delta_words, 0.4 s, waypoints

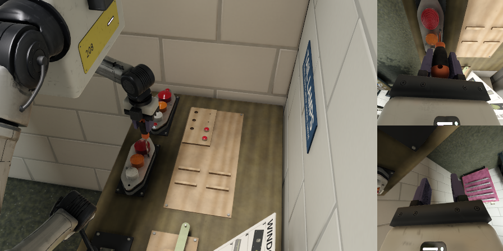R -327 894 526, -32 90 30, -67 0 -74, 44. L -151 812 839, 0 100 0, 94 0 -35, 31. Camera 1010, -1 70 72, 100 1 0

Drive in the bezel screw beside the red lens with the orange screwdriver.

L down 6 near 1 cw 21 close 31
